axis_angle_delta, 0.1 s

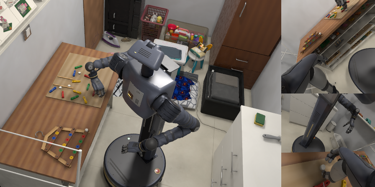R 97 -392 47, 0 0 -100, 2 100 0, 33, tips 16 23 125, 24 71 125, 7 70 125, -10 40 66, -22 39 60. L 199 137 35, 0 0 -100, -50 86 0, 96, tips 15 12 123, 21 -106 124, 4 -106 125, -13 -107 122, -28 -104 102. Base. Camera 870 747 1622, -49 -46 -74, -77 63 11

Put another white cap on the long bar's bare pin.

right position: 0.0 0.0 -0.1; rotation: -0.34 -0.59 -0.73 0.4; gripper: 3.1; thumb: 0.0 0.4 0.0; index: 0.0 -0.3 0.0; middle: 0.0 -0.2 0.0; ring: 0.0 0.0 0.0; little: 0.0 0.0 0.0
left position: 0.0 0.0 0.0
base: 0.0 0.0 0.0
